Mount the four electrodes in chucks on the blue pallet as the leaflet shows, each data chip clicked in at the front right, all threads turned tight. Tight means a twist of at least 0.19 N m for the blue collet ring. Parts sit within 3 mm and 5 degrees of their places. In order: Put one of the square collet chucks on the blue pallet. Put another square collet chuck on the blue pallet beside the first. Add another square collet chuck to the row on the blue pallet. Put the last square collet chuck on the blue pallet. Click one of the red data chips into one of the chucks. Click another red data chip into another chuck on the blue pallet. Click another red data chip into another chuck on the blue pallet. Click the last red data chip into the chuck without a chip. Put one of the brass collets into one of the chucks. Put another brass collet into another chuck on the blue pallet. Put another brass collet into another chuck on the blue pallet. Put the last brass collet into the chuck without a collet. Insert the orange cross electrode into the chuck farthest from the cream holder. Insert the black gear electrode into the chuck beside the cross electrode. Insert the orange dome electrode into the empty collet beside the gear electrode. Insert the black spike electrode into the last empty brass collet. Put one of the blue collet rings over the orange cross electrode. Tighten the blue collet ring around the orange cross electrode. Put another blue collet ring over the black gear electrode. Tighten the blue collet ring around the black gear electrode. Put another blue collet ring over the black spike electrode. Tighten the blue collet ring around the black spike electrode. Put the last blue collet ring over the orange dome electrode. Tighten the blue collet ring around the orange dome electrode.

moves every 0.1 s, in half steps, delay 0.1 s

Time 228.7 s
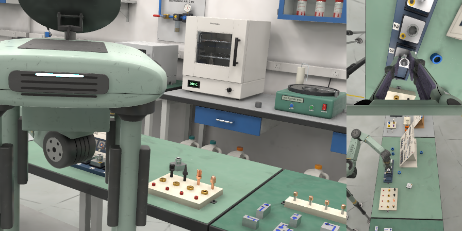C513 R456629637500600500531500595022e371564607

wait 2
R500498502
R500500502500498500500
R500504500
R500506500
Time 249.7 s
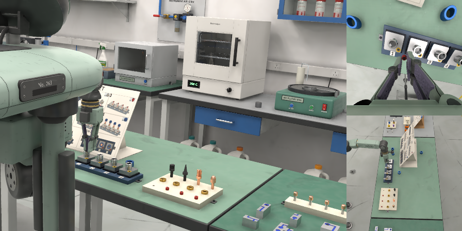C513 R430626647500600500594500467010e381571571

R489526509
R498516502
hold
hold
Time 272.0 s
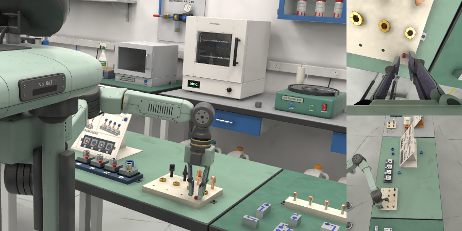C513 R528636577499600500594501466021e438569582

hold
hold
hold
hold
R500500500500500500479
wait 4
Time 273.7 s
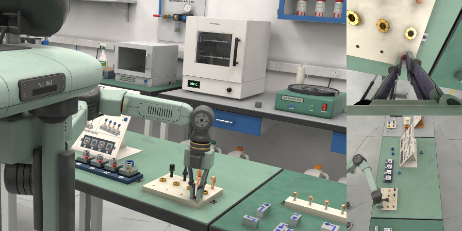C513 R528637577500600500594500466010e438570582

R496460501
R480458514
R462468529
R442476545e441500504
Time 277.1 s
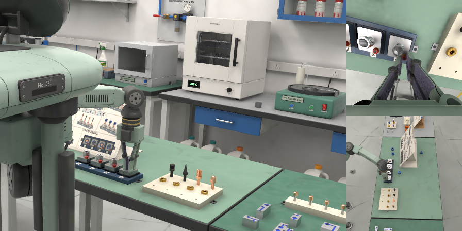C513 R471632620500600500594500466010e392572577

hold
R500516500
hold
hold
R500502500
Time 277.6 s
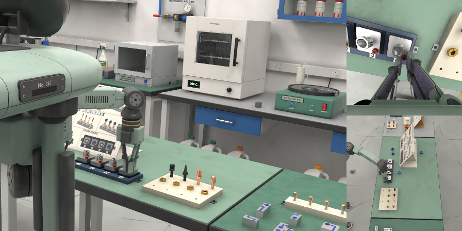C513 R471633620500600500594500466010e392573577

R500496500
hold
hold
R500496500
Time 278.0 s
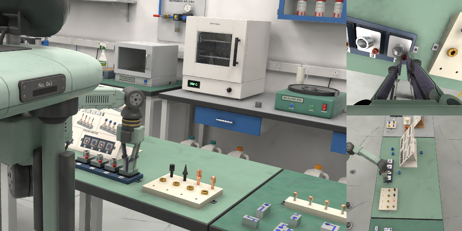C513 R471633620500600500594500466010e392573577

R500496500500498500510
hold
hold
hold
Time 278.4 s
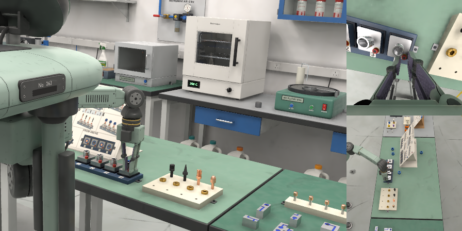C513 R471632620500600500594500467020e392572577

hold
hold
R500482498
R504462499500496500500
R519458496500478500500
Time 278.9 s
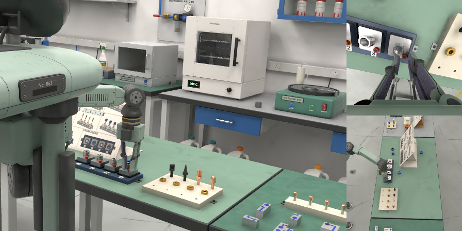C513 R471628620500600500595500468021e392570577

R535468492500456500514
R554482487500432500500
R567496484500416500500
R575510483500408500500e559488514
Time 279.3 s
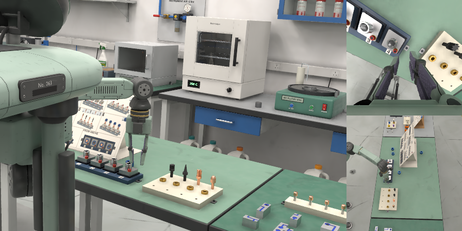C513 R482624617500600500599500513032e401565578

R577520482500404500500e561494514
R573524483500408500500e554514517
R567524484500416500500e550524517
R550532488500436500500e537518511
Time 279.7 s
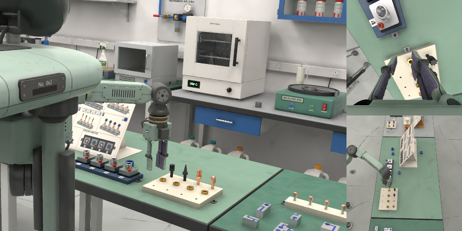C513 R496628614500600499574501567035e411566581

R529536494502462500500e521514507
R513534496502482498500
R504528499500494498500
R500516500
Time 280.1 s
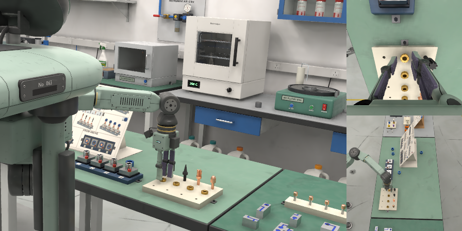C513 R502635613500600500555500583035e417569583

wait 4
R500500502
hold
hold
hold
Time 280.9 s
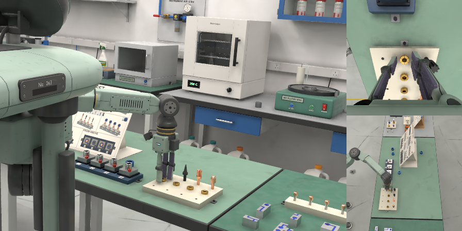C513 R502636613500600500555500584035e416570583

R500500500500500500478
hold
hold
hold
hold
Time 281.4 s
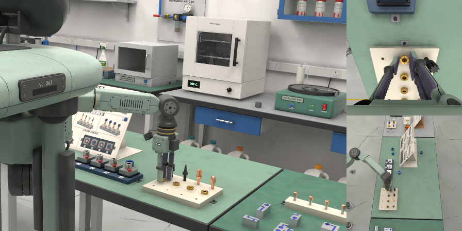C513 R502636613500600500555500584022e416570583

hold
hold
hold
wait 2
R500480500
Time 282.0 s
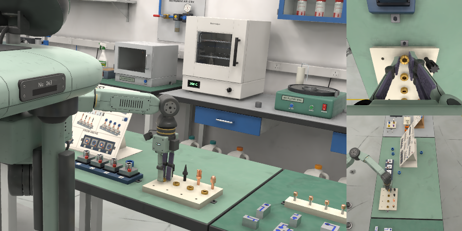C513 R502636613500600500555500584021e416570583

R498458502
R487448506
R474454515
R452462528
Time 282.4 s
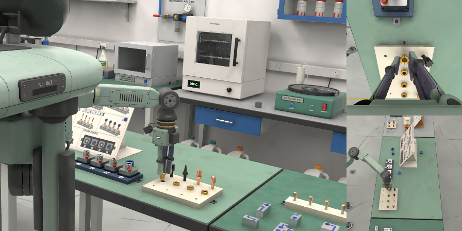C513 R501629613500600500555500584021e416567582

R432470540
R419472546
R413472549
R411478551
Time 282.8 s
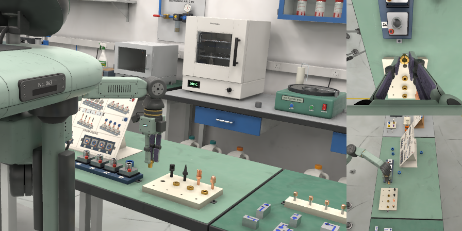C513 R487622621501600500555500584021e407564579

R408484553
R411490551
R411490551
R408492553
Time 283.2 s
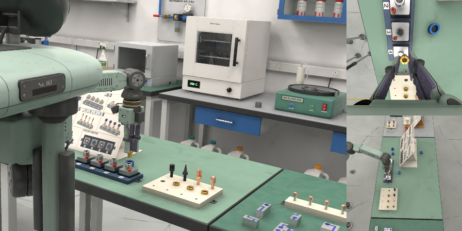C513 R466618633500600500555500584021e395564576

R411492551
R408492553
R410492553
R415496549
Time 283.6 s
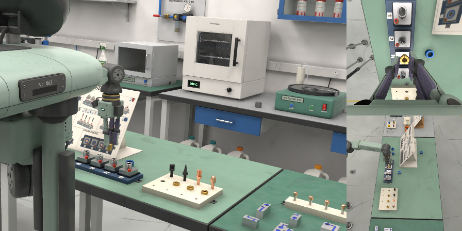C513 R446616645501600499555500584021e390566574

R419500546
R433510538
R450518530
R471524518
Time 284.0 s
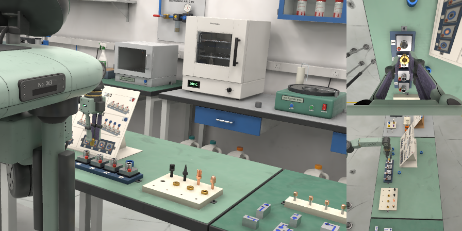C513 R430617654501600499555500584021e389568575

R489524507
R498516502
hold
hold
